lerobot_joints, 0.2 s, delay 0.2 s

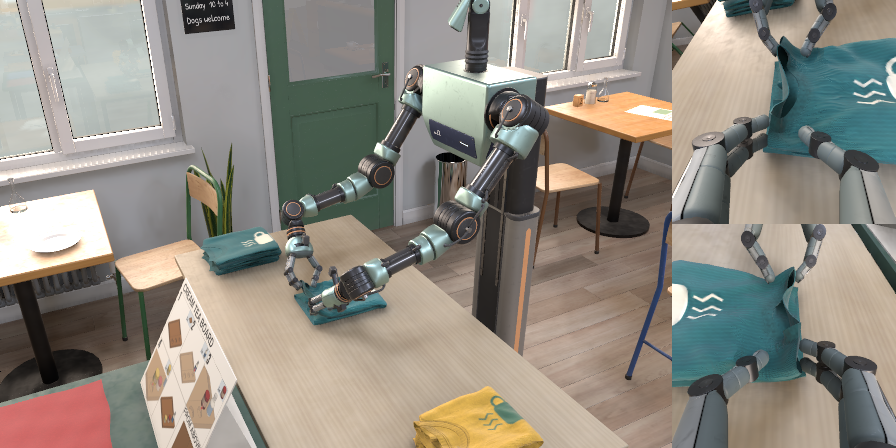R joints 28 0 52 47 -75 -14, 593 -74 49, 15 70 -70, 98 -1 19, 32, tips 0 -25 145, 12 24 146, -12 24 146. L joints 33 0 45 47 -75 -18, 601 72 48, 12 -71 -70, -98 2 -19, 31, tips 0 25 145, 12 -23 146, -12 -23 147. Torso joints 794. Base. Camera 1190 1457 1035, -38 -82 -43, -90 43 -4
{"right_j1.pos": 28.5, "right_j2.pos": 0.0, "right_j3.pos": 52.1, "right_j4.pos": 46.8, "right_j5.pos": -74.9, "right_j6.pos": -14.3, "right_grip.pos": 26, "right_thumb_x.pos": 0.0, "right_thumb_y.pos": -25.5, "right_thumb_z.pos": 145.2, "right_index_x.pos": 11.5, "right_index_y.pos": 24.1, "right_index_z.pos": 146.5, "right_middle_x.pos": -11.5, "right_middle_y.pos": 24.1, "right_middle_z.pos": 146.2, "left_j1.pos": 32.8, "left_j2.pos": 0.0, "left_j3.pos": 44.8, "left_j4.pos": 47.4, "left_j5.pos": -74.6, "left_j6.pos": -17.9, "left_grip.pos": 25, "left_thumb_x.pos": 0.0, "left_thumb_y.pos": 24.8, "left_thumb_z.pos": 145.4, "left_index_x.pos": 11.5, "left_index_y.pos": -23.3, "left_index_z.pos": 146.5, "left_middle_x.pos": -11.5, "left_middle_y.pos": -23.2, "left_middle_z.pos": 146.5, "t1.pos": 793.6, "forward.pos": 0.0, "left.pos": 0.0, "turn_left.pos": 0.0}

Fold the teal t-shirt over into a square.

{"right_j1.pos": 29.7, "right_j2.pos": 0.1, "right_j3.pos": 49.8, "right_j4.pos": 48.3, "right_j5.pos": -71.4, "right_j6.pos": -18.6, "right_grip.pos": 37, "right_thumb_x.pos": 0.0, "right_thumb_y.pos": -32.0, "right_thumb_z.pos": 145.2, "right_index_x.pos": 11.5, "right_index_y.pos": 31.0, "right_index_z.pos": 146.5, "right_middle_x.pos": -11.5, "right_middle_y.pos": 30.9, "right_middle_z.pos": 146.3, "left_j1.pos": 34.0, "left_j2.pos": 0.0, "left_j3.pos": 42.5, "left_j4.pos": 48.8, "left_j5.pos": -70.9, "left_j6.pos": -22.3, "left_grip.pos": 36, "left_thumb_x.pos": 0.0, "left_thumb_y.pos": 31.8, "left_thumb_z.pos": 145.4, "left_index_x.pos": 11.5, "left_index_y.pos": -30.4, "left_index_z.pos": 146.5, "left_middle_x.pos": -11.5, "left_middle_y.pos": -30.2, "left_middle_z.pos": 146.6, "t1.pos": 793.6, "forward.pos": 0.0, "left.pos": -0.1, "turn_left.pos": 0.0}
